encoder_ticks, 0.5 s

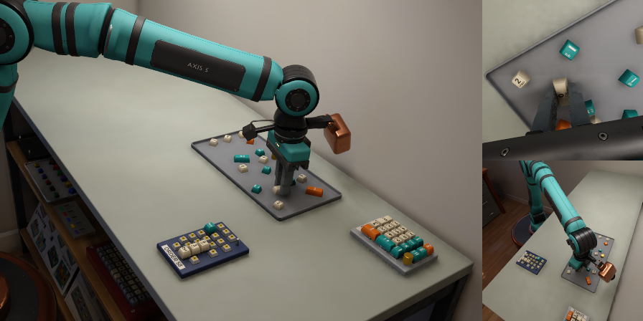R joints 29 17 86 0 76 -21, 736 -370 21, 0 0 -100, 14 99 0, 16. Camera 138 -1164 658, 45 73 -51, 87 -48 8
2375,2247,3027,2049,2914,1812,16

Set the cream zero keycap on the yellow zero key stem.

2424,2185,3053,2050,2950,1468,0
